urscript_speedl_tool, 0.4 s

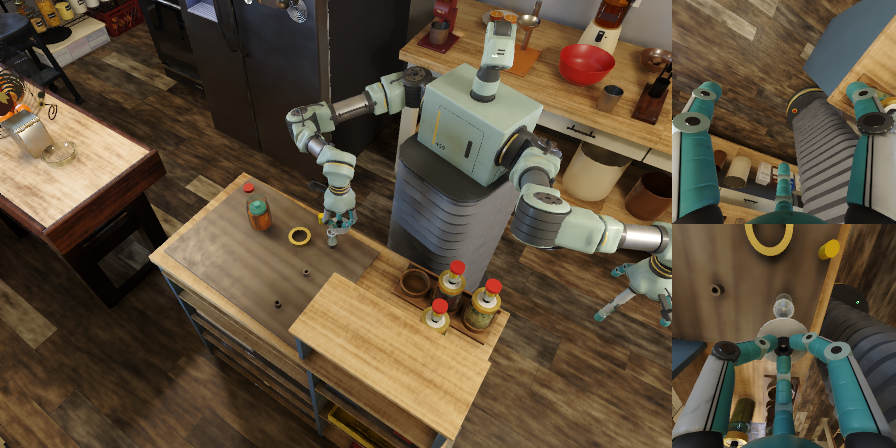R -3 1066 843, 0 100 -1, 85 0 52, 16, tips 0 -16 146, 14 7 146, -13 7 146. L 662 940 498, 0 100 0, -91 0 -42, 142, tips 0 82 147, 71 -41 147, -71 -41 147. Base. Camera 1221, -1 79 62, 100 1 0

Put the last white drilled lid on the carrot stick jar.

speedl(in_tool([0.159, -0.129, -0.007, -0.01, 0.01, 0.54]), a=5) # right
rq_move(254) # right
set_thumb([0.000, 0.000, 0.000]) # right
set_index([0.000, 0.000, 0.000]) # right
set_middle([0.000, 0.000, 0.000]) # right
speedl(in_tool([0.000, 0.000, 0.000, 0.00, 0.00, 0.00]), a=5) # left
rq_move(0) # left
set_thumb([0.000, 0.000, 0.000]) # left
set_index([0.000, 0.000, 0.000]) # left
set_middle([0.000, 0.000, 0.000]) # left
set_base([0.000, 0.000, 0.000])
